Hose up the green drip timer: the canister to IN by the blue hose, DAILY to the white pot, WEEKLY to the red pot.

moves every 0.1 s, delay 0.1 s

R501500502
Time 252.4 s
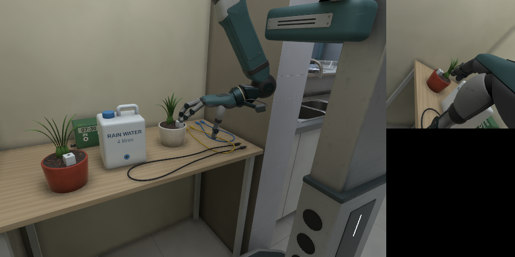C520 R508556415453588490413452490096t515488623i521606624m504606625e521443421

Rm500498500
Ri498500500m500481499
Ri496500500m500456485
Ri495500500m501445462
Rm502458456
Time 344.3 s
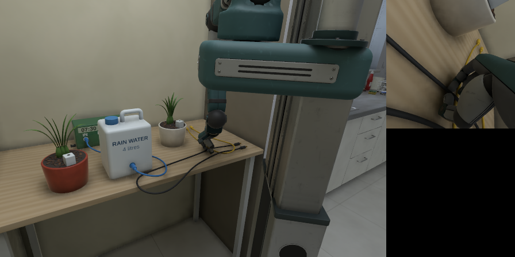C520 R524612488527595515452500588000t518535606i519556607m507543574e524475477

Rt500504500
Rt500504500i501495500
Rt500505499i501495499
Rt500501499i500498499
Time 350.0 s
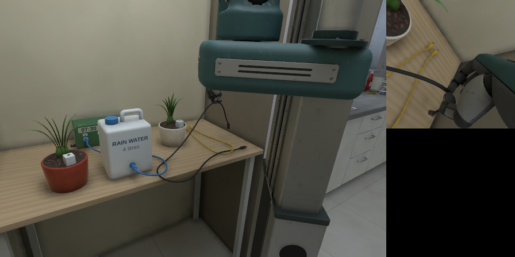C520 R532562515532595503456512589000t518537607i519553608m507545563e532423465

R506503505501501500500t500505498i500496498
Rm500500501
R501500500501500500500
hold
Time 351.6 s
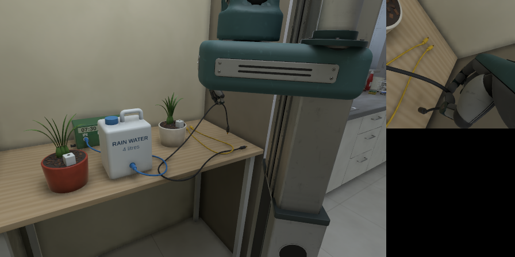C520 R535564518532595504458510590000t518537607i519553608m507545563e534425466

hold
R506502507500502500500
R511505515501503500500
R513512518501503500500
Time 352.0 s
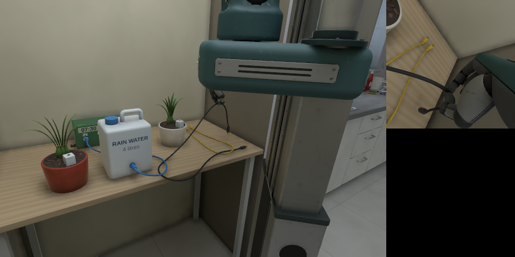C520 R536564519532595504458510590000t518537607i519553608m507545563e534426467

R511519515501503500500
R501522505501501500500
R489521493502499500500t500506497i501495497
R480518484502497500500t500505497
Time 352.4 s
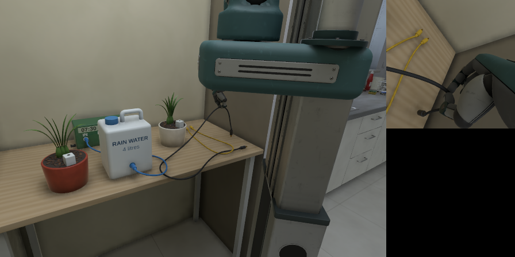C520 R539571524532595504461509592000t518537607i519553608m507545563e536433471

R477516479501496500500
R477517479501496501500
R478519480501496501500
R480521480502496501500
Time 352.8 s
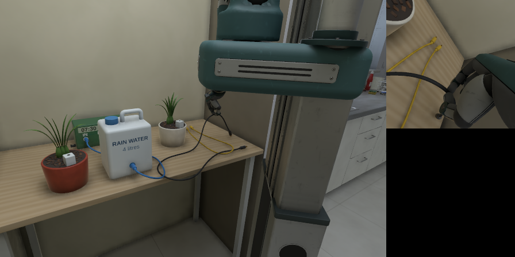C520 R531578517531595508457507590000t518537607i519553608m507545563e531439473

R481523481502496501500
R482525482502497501500
R484526482502497501500
R485527483502497501500
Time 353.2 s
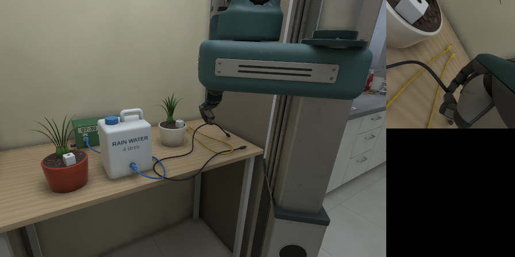C520 R524588509529595512452504588000t518537607i519553608m507545563e526447475

R487529484502498501500
R489530486501498501500
R491530487501498501500
R494526490
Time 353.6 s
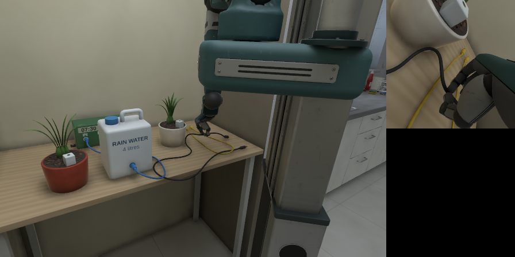C520 R519600502527595515449501586000t518537607i519553608m507545563e521460477

R496520492
R498511496
hold
R499500500
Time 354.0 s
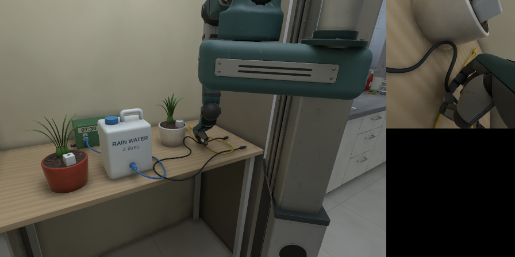C520 R517609499526595515448501585000t518537607i519553608m507545563e520469477

hold
hold
hold
hold
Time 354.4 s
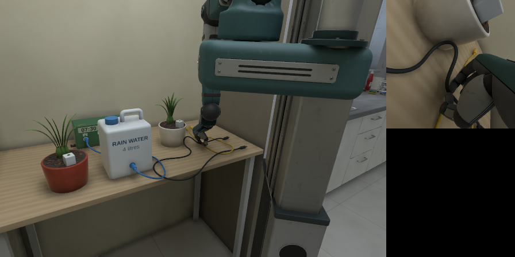C520 R517609499526595516448500585000t518537607i519553608m507545563e520469477

hold
hold
hold
hold
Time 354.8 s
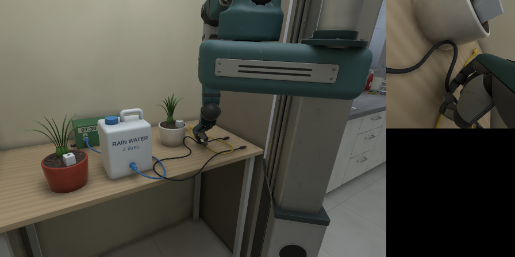C520 R517609499526595516448500585000t518537607i519553608m507545563e520469477

hold
hold
hold
hold
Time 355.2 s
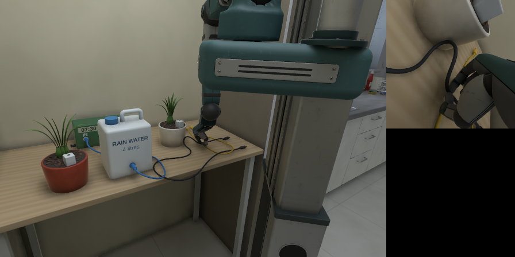C520 R517609499526595516448500585000t518537607i519553608m507545563e520469477

hold
hold
hold
hold
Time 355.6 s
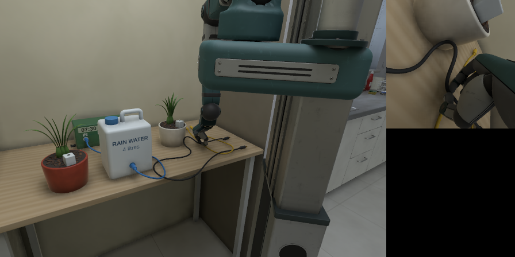C520 R517609499526595516448500585000t518537607i519553608m507545563e520469477

hold
hold
hold
hold
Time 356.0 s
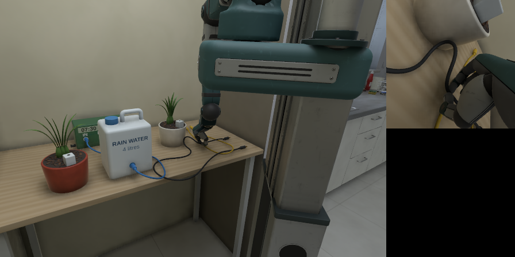C520 R517609499526595516448500585000t518537607i519553608m507545563e520469477

hold
hold
Rt500503498i501497498m500500501
Rt499494502i499507500m500499504
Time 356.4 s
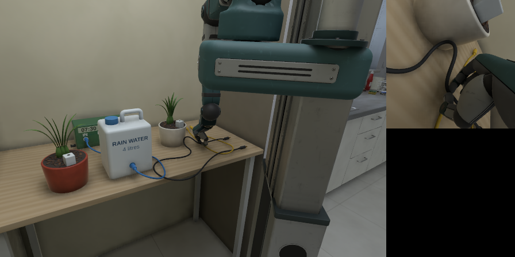C520 R517609499526595516448500585000t518537607i519553608m507545563e520469477

Rt498484501i497519500m500497506
Rt497482500i497522499m500500507
Rt498487499m500500506
Rt499492499m500501505
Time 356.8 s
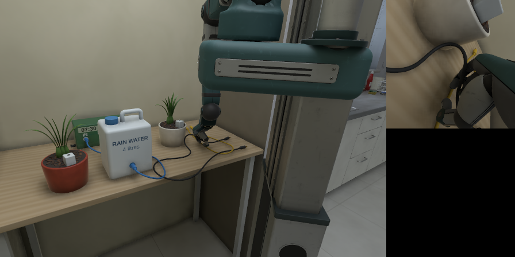C520 R517609499526595516448500585017t516524608i517569608m507543569e520469477

hold
hold
Rt501499500
R501499501
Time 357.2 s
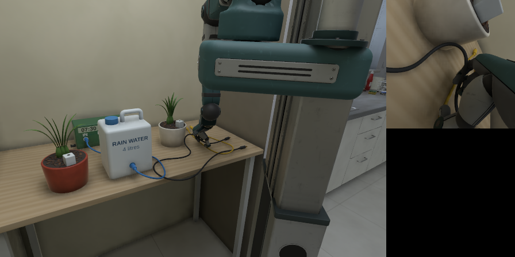C520 R517609499526595516448500585029t515517607i516577607m507544574e520469477

R506493507500501500500
R513486515500503499500
R522480521501504498500
R530478524502504497500
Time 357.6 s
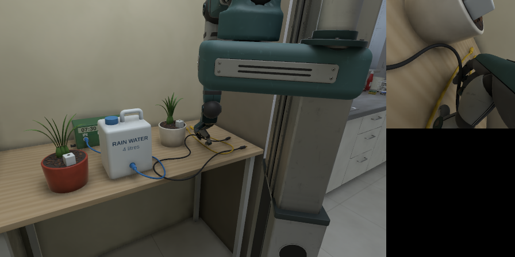C520 R519606502527595515450501586029t516516607i516577607m507544574e522466477

R536480526503503495500
R540484527504502493500
R543487527505501492500
R543491526504500491500
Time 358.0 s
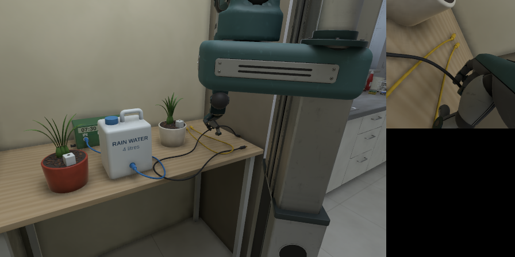C520 R533597513534592518453500588029t516516607i516577607m507544574e532459477

R538499524504499492500
R530507519503499493500
R517514510
R507516503
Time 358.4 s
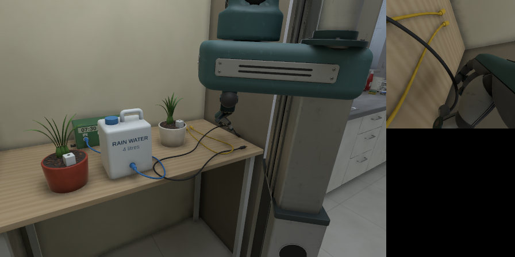C520 R548597524543587523453500588029t516516607i516577607m507544574e541461477

R501512499
hold
hold
hold
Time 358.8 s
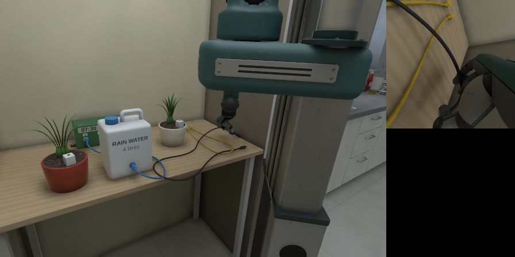C520 R550601525544586524453500588029t516516607i516577607m507544574e542466477

R491501496499500502500
R482503491498500504500
R475504487498500505500
R472504485498499505500
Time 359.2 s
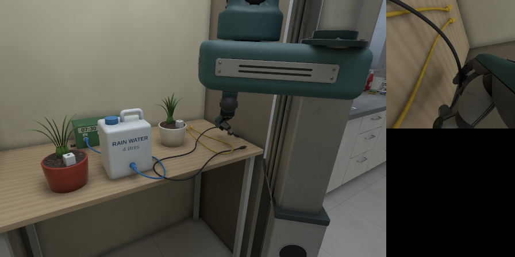C520 R546602523542588522453500588029t516516607i516577607m507544574e540466478

R471505484498499505500
R472504484497500505500
R477503486497500505500
R483502489
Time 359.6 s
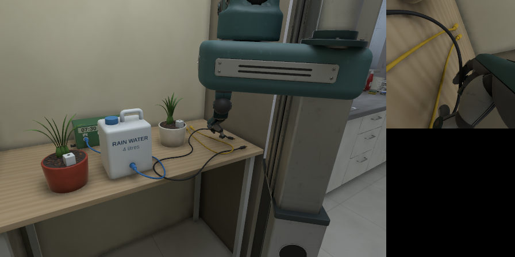C520 R535604516536591520452500588029t516516607i516577607m507544574e533466478

R491502493499500502500
R496501498
hold
hold
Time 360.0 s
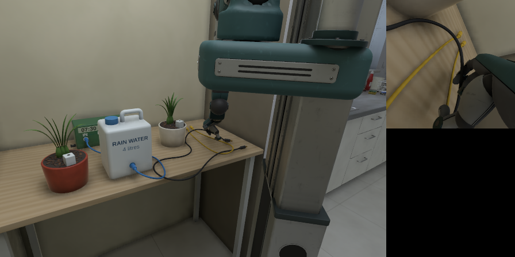C520 R531605512533593518452500588029t516516607i516577607m507544574e530466478

R502500500t499496504i499506507
R504499499t500492512i499514517
R506499499500501500500t500483517i500523516
R507500499500502500500t498480513
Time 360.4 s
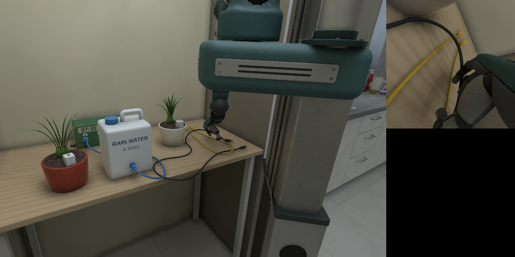C520 R531604512533593518453500588040t516511615i515589621m507544574e531466478

R508500499500502500500t500485505
R508500499500502500500t499492500
R508499499
R507500499500501500500
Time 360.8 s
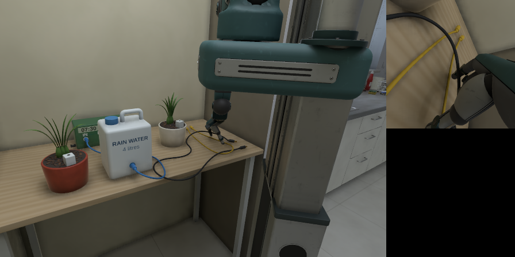C520 R535604512533593517455500589065t515493624i516602625m507544574e533466478

R505500499500501500500t500499500
R504500499500501500500
hold
R502500500
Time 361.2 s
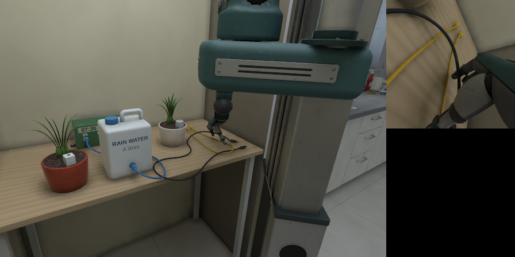C520 R537604512534593516457500590066t515491624i516602625m507544574e534466478

hold
hold
hold
hold
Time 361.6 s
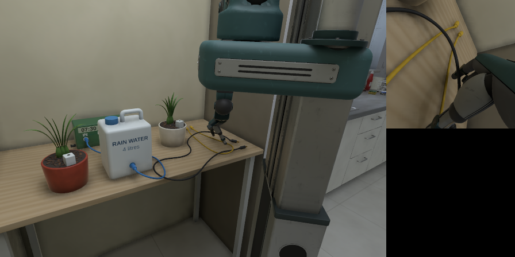C520 R537604512534593516457500590066t515491624i516602625m507544574e535466478

hold
R501498504499497498500t501496499i500504499
R502495509497494495500
R502492514496491493500t500497499
R502490517494489492500
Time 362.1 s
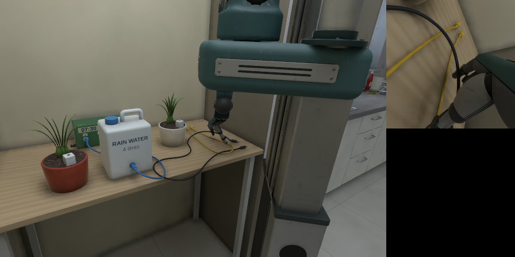C520 R537603514537592516453503588070t516489623i516605624m507544574e535465478

R502489517494488491500
R501490515495489492500
R501491511496492494500
R501493508497494496500
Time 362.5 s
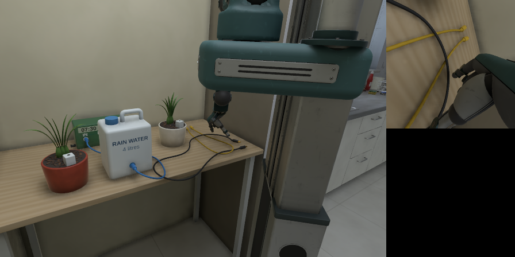C520 R538599520545588516441516579071t515488623i516605624m507544574e534460477

R500496505498497498500
hold
hold
hold
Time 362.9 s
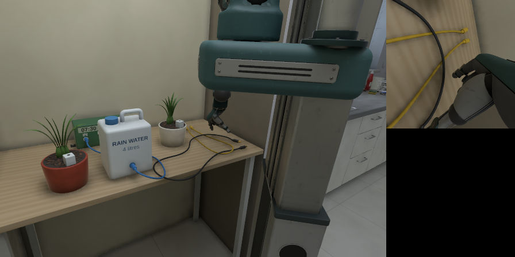C520 R538597523548586516437521575071t515488623i516605624m507544574e534458477

hold
hold
hold
hold
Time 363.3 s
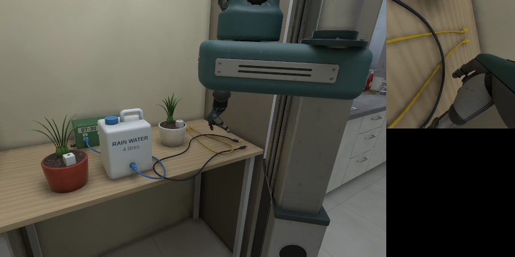C520 R538597523548586516437520575071t515488623i516605624m507544574e534458477

hold
hold
hold
hold
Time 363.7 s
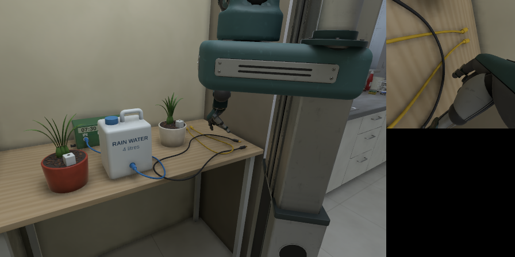C520 R538597523548587516437520575071t515488623i516605624m507544574e534458477

hold
hold
hold
hold
